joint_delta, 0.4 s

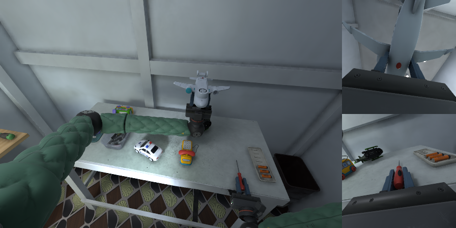R joints 67 54 -138 132 -56 -103 -58, 505 -265 17, 100 -2 0, -2 -100 0, 22. L joints 66 27 -92 106 -115 -97 100, 650 -28 393, 0 0 100, 0 100 0, 51. Torso joints 664. Base. Head 9 39. Camera 147 12 684, 76 13 -64, 16 -99 0

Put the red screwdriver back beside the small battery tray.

R479509522495492514500478 L500500500500500500500490 B500500500
